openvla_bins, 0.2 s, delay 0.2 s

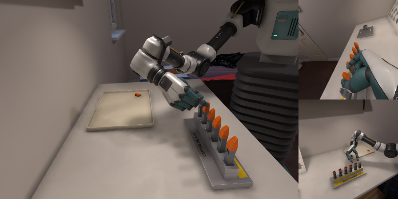R 160 1 524, 87 44 25, 3 44 -90, 18, tips 15 23 124, 15 70 125, 6 44 74, -10 40 66, -22 39 59. Base. Camera 366, -4 -90 -44

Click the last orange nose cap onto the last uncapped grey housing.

100 125 152 105 118 155 50 128 128 128 128 128 128 128 128 128 128 128 128 128 128 128 128 128 128
